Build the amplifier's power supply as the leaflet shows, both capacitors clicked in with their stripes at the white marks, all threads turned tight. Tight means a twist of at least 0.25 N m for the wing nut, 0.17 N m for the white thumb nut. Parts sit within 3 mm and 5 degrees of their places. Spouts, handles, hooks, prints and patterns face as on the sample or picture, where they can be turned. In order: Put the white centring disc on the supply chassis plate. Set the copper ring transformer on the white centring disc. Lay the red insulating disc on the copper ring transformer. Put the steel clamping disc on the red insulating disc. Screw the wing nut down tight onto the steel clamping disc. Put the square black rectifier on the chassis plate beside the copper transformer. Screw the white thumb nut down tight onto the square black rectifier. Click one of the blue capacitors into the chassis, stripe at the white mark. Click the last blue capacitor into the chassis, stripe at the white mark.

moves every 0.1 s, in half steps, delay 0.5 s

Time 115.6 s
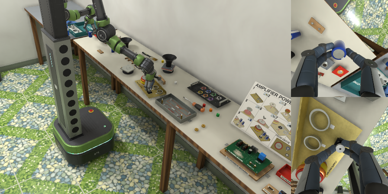C535 R512762648499600499441499419013t500484645i512513646m488515646e434669669 L377733825500600500404500529026t500522645i512479646m488479646e338669754

R500496500499532496500t500499500i500501500m500501500
R499498498t500497500i500502500m500502500
Rt500497499i500503499m500503499
Rt500493500i500508500m500507500
Ri500508500m500508500
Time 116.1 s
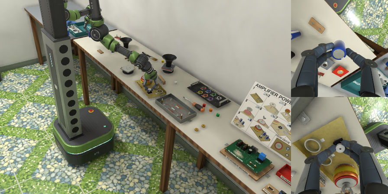C535 R512762648498600500400498495014t500484645i512514647m488515646e422671676 L377733825499600500404499529026t500522645i512479646m488479646e338670754

Ri500506500m500505500
Ri500502500
hold
hold
hold
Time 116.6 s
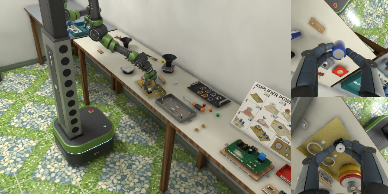C535 R512762648500600500400500504026t500478645i512520647m488521646e421671677 L377733825500600500404500529026t500522645i512479646m488479646e338670754

R497498500501468502500
R497498500500434500500
R500498500502404499500
R500498500502378499500
R501498502502358499500
R501498502502344499500
R500498500503338497500
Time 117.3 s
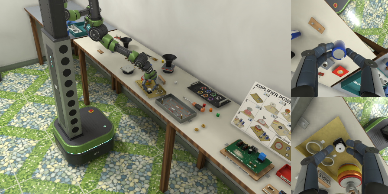C535 R511762648499600500400499497032t500476645i512524647m488524646e421671677 L377733825500600500404500529026t500522645i512479646m488479646e338670754

R500498500502338499500
R497496500503338500500
R497496500501336502500
R494496500501336502500
R494496500501336502500
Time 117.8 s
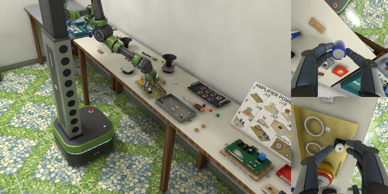C535 R511762648499600499439499421032t500476645i512524647m488524646e430670671 L377733825500600500404500529026t500522645i512479646m488479646e338670754

R494496500500336503500
R496496498500336503500
R497496500498336501500
R497498500498338501500
R497498500498338501500
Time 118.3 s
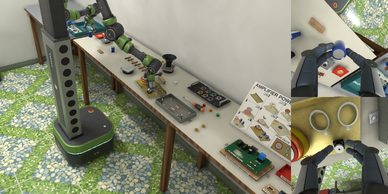C535 R511762648501600500545499411032t500476645i512524647m488524646e449663663 L377733825500600500404499529026t500522645i512479646m488479646e338670754

R497498500498338501500
R496498498498336501500
R497496500498336501500
R497496500497336500500
R497498500497338500500
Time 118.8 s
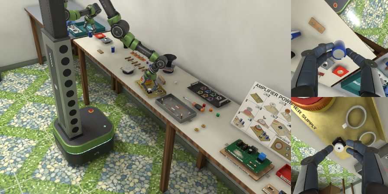C535 R511762648501600500600499501032t500476645i512524647m488524646e458660666 L377733825499600500404499529026t500522645i512479646m488479646e338669754

R499498498499338498500
R499498498499336498500
R499498498499340498500
R499498498499356496500
R500498500499376496500
